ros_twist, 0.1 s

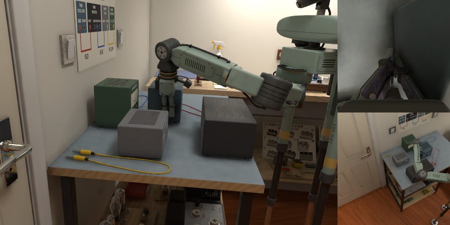R 715 -54 53, -10 -20 -98, -40 -89 22, 0. Base. Camera 987 935 386, -25 -92 -31, -97 25 4

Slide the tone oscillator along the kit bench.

twist: {linear: {x: 0.000, y: 0.000, z: 0.000}, angular: {x: 0.00, y: 0.00, z: 0.00}}
gripper: {position: 0.000}
cmd_vel: {linear: {x: 0.000, y: 0.000}, angular: {z: 0.00}}
